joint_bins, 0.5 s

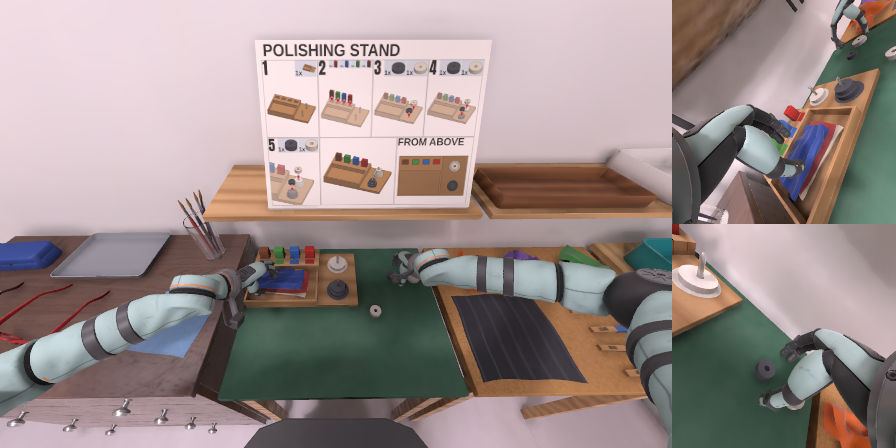R joints 63 57 -82 101 44 -57 101, 531 -192 54, 2 9 -100, 100 0 2, 58, tips 12 4 105, 18 74 105, 3 74 105. L joints 28 62 -43 123 40 -51 55, 458 180 118, 22 -13 -97, -84 48 -26, 36, tips 13 -15 105, 18 -63 105, 3 -64 105. Torso joints 251. Base. Head 0 37. Camera 141 0 641, 72 0 -70, 0 -100 0

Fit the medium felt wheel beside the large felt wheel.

122 140 127 110 125 163 102 182 128 128 128 128 128 128 128 128 128 128 128 128 128 128 128 128 114 128 128 128 128 128 128 128 128 128 128 128 128 128 128 128
